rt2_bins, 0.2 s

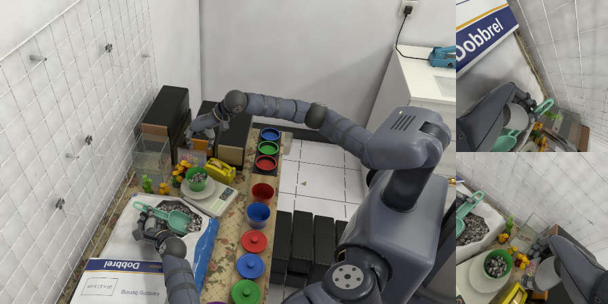R 678 -113 188, 4 4 -100, 93 37 5, 44, tips 15 18 124, 24 76 125, 6 76 125, -10 40 66, -22 39 60. L 693 165 111, 61 -80 1, -53 -39 75, 0, tips 17 -38 124, 23 -53 125, 4 -50 125, -12 -47 120, -27 -48 108. Base. Camera 125 691 1044, 36 -65 -67, -86 -50 3

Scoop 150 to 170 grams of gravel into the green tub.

0 128 128 128 128 128 128 139 128 128 128 128 128 128 128 128 128 128 128 128 128 128 128 131 127 122 123 137 124 255 128 128 128 128 128 128 128 128 128 128 128 128 128 128 128 128 128 128
